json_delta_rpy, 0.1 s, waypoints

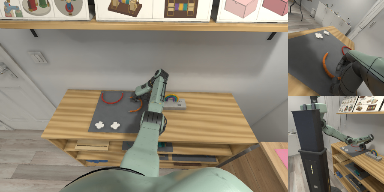R 559 -415 35, 0 0 -100, 65 76 0, 12, tips 22 34 128, 23 78 131, 8 52 89, -13 48 79. Base. Head -40 49. Camera 90 -50 789, 50 -41 -76, -64 -77 0

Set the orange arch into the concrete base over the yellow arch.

{"arm": {"position": {"x": -0.1, "y": 0.5, "z": -29.4}, "rotation": {"roll": 0.2, "pitch": 0.0, "yaw": -0.7}, "thumb": {"thumb_x": 0.0, "thumb_y": -0.2, "thumb_z": 0.0}, "index": {"index_x": -0.4, "index_y": 0.0, "index_z": -0.1}, "middle": {"middle_x": -0.1, "middle_y": 0.0, "middle_z": 0.1}, "ring": {"ring_x": 0.0, "ring_y": 0.5, "ring_z": -1.5}}, "head": {"pan": 0.6, "tilt": -0.1}}
